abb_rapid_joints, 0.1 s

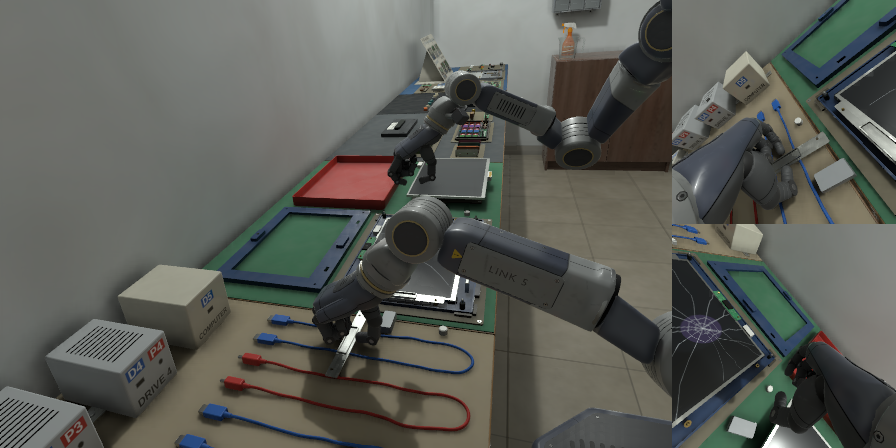R joints 44 39 -52 94 35 -80 -2, 550 -207 68, 0 0 -100, 95 32 0, 14, tips 18 26 107, 17 68 107, 6 44 74, -10 40 66, -21 39 59. L joints 51 34 -58 87 23 -68 10, 561 268 -2, 0 0 -100, -100 1 0, 10, tips 18 -28 107, 18 -63 109, 7 -45 63, -10 -43 56, -22 -42 51. Torso joints 550. Base. Camera 362 758 444, 34 -84 -42, -94 -33 -10
T_ROB_R: MoveAbsJ [43.8,39.3,-51.7,94.2,34.7,-79.7,-1.5], vmax, fine, tool0;
T_ROB_R: g_MoveTo 14.5;
T_ROB_R: Set_thumb [17.5,26.0,106.6];
T_ROB_R: Set_index [17.4,67.5,107.4];
T_ROB_R: Set_middle [6.2,43.5,74.2];
T_ROB_R: Set_ring [-9.8,39.8,65.7];
T_ROB_R: Set_little [-21.2,39.4,59.5];
T_ROB_L: MoveAbsJ [51.3,33.9,-58.3,87.5,23.1,-68.2,10.5], vmax, fine, tool0;
T_ROB_L: g_MoveTo 10.5;
T_ROB_L: Set_thumb [17.6,-28.4,107.1];
T_ROB_L: Set_index [17.8,-62.8,108.7];
T_ROB_L: Set_middle [6.6,-45.0,63.0];
T_ROB_L: Set_ring [-9.9,-42.9,55.9];
T_ROB_L: Set_little [-21.7,-41.7,50.7];
Set_torso [549.9];
Set_base [0.0,0.0,0.0];

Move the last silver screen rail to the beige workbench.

T_ROB_R: MoveAbsJ [39.2,40.5,-53.5,93.8,38.2,-79.0,-4.2], vmax, fine, tool0;
T_ROB_R: g_MoveTo 14.9;
T_ROB_R: Set_thumb [17.5,25.8,106.7];
T_ROB_R: Set_index [17.4,68.0,107.4];
T_ROB_R: Set_middle [6.2,43.5,74.3];
T_ROB_R: Set_ring [-9.8,39.7,65.7];
T_ROB_R: Set_little [-21.0,39.5,59.5];
T_ROB_L: MoveAbsJ [51.2,33.9,-58.4,87.4,23.0,-68.1,10.5], vmax, fine, tool0;
T_ROB_L: g_MoveTo 20.4;
T_ROB_L: Set_thumb [16.6,-22.4,107.1];
T_ROB_L: Set_index [17.3,-71.3,107.6];
T_ROB_L: Set_middle [6.6,-45.0,69.0];
T_ROB_L: Set_ring [-9.9,-41.9,59.9];
T_ROB_L: Set_little [-21.7,-40.7,53.7];
